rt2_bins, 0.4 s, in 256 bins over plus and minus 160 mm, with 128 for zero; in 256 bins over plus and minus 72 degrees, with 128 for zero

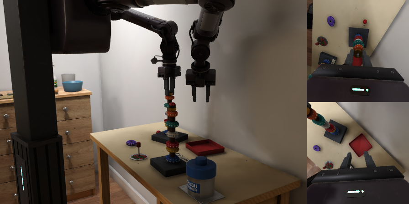R 460 -246 993, 31 21 -93, 57 -82 0, 40. L 501 -32 988, -1 0 -100, 100 7 -1, 25. Base. Camera -467 -968 1214, 67 72 -20, 73 -68 -2

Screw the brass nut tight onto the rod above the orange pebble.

0 128 128 128 128 128 128 163 128 128 127 128 128 49 255 128 128 128
